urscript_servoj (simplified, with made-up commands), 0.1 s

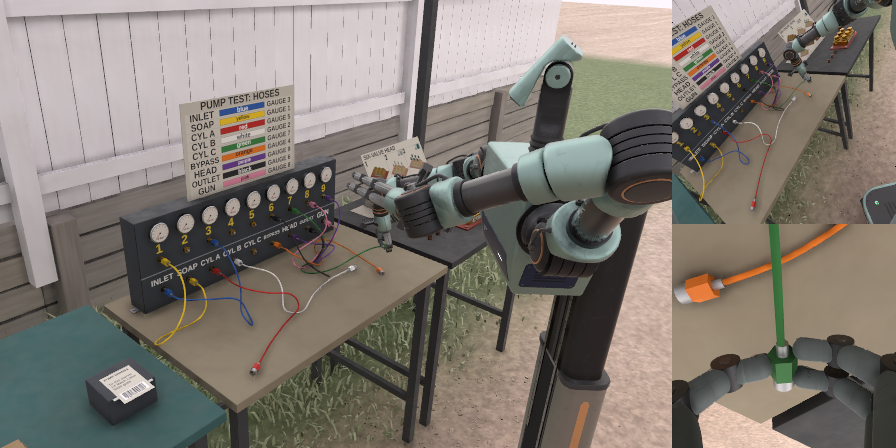R joints -13 67 72 63 -79 62, 298 -677 64, -19 -11 -98, 22 -97 6, 13, tips 0 -17 129, 12 14 130, -12 13 130. L joints 2 137 135 37 50 132, 352 98 553, 4 -94 -34, -91 11 -40, 126, tips 0 102 126, 12 -103 129, -12 -103 129. Torso joints 828. Base. Camera 473 1138 981, 0 -91 -42, -100 -2 3
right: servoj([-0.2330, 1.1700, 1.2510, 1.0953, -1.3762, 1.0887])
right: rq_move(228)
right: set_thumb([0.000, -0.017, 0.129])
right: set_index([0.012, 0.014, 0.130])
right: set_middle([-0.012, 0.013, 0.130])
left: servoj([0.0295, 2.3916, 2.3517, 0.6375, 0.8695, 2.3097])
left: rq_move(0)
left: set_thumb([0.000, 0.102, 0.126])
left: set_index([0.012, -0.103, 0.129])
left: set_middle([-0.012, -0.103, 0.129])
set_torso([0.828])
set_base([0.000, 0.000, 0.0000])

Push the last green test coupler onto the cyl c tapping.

right: servoj([-0.2415, 1.2083, 1.3962, 1.0736, -1.4071, 0.9275])
right: rq_move(255)
right: set_thumb([0.000, -0.004, 0.121])
right: set_index([0.012, 0.002, 0.124])
right: set_middle([-0.012, 0.004, 0.124])
left: servoj([0.0266, 2.3969, 2.3496, 0.6426, 0.8720, 2.3054])
left: set_thumb([0.000, 0.102, 0.125])
left: set_index([0.012, -0.103, 0.128])
left: set_middle([-0.012, -0.103, 0.128])
set_base([0.000, 0.000, -0.0001])
